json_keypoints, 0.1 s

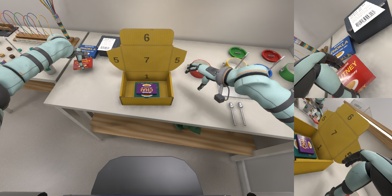R 470 -194 139, 28 20 -94, 78 53 34, 74, tips 13 -4 105, 18 82 106, 4 83 105. L 667 359 49, 0 0 -100, -97 -23 0, 65, tips 12 1 105, 18 -76 105, 3 -77 105. Base. Head 0 52. Camera 123 0 551, 53 0 -85, 0 -100 0
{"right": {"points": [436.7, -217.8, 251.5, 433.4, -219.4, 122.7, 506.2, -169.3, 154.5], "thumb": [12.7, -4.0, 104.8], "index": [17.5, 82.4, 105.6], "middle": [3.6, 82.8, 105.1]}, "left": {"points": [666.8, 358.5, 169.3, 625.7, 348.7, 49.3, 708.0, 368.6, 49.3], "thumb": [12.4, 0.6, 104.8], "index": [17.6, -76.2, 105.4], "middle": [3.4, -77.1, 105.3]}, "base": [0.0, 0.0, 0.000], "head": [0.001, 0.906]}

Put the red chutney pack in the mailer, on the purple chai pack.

{"right": {"points": [436.5, -218.1, 251.5, 433.0, -219.8, 122.6, 506.3, -169.5, 154.5], "thumb": [13.0, -4.8, 104.8], "index": [17.5, 81.5, 105.6], "middle": [3.6, 83.1, 105.1]}, "left": {"points": [667.2, 348.7, 202.6, 633.0, 340.5, 82.6, 701.1, 357.0, 82.5], "thumb": [12.7, -12.4, 105.7], "index": [17.4, -67.8, 106.1], "middle": [3.3, -73.1, 105.2]}, "base": [-0.2, 0.0, -0.001]}
